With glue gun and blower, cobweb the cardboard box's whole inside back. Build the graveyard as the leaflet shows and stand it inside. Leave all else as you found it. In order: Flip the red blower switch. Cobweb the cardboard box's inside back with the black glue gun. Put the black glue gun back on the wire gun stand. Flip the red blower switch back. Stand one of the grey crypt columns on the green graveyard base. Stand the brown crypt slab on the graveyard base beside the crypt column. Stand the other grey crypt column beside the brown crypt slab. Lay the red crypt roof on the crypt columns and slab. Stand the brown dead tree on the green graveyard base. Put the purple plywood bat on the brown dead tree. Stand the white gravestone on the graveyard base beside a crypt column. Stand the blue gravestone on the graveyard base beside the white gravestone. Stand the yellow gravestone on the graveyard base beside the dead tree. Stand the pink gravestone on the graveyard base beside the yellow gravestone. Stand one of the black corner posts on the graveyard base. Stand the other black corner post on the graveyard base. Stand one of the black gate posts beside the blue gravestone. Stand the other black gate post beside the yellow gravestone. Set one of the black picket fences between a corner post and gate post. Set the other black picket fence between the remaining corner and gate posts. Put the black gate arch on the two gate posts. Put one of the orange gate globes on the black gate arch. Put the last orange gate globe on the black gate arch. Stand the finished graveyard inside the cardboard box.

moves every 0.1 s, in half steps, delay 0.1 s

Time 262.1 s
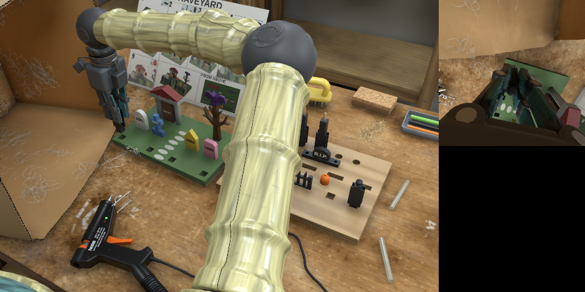C541 R430666477500600500555500584015e522587402

hold
hold
hold
R499502499
R500508500
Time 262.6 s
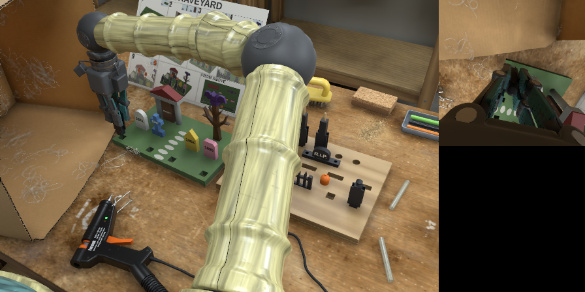C541 R430667477500600501555500584015e522587402

R500512500
R500512500
R499510499
R500510497
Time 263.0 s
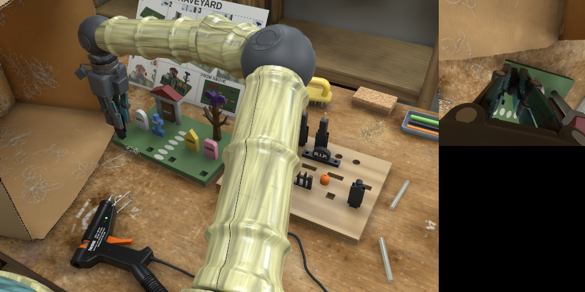C541 R430669477500600500555500584015e522588403

R501510499
R500512500
R499512501
R500510500
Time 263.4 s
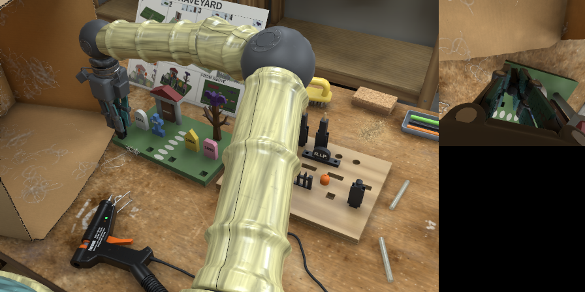C541 R430672477500600500555500584015e522589403

R500508500
R499506499
hold
hold
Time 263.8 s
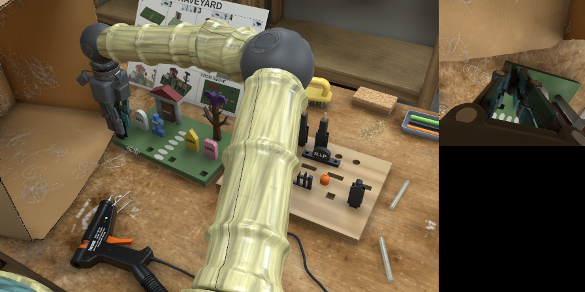C541 R430674477500600501555499584015e521590403

R500500500499500501515
hold
hold
hold
